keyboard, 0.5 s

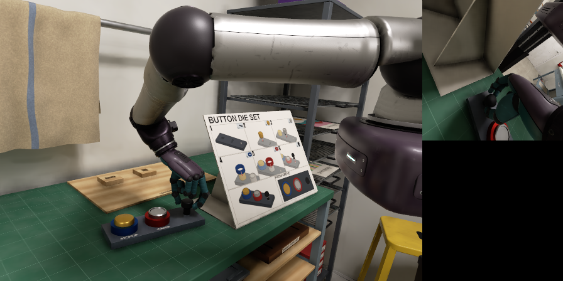R -38 315 674, 0 100 0, 96 0 -28, 33, tips 14 24 124, 24 72 125, 6 72 124, -10 40 64, -22 39 57. Base. Camera 369, 2 22 97, 100 -7 0

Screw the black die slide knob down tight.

> s1 q40 x7 thumb 1 1 1 index 0 -5 1 middle 0 -5 1 ring 0 0 1 little 1 0 2
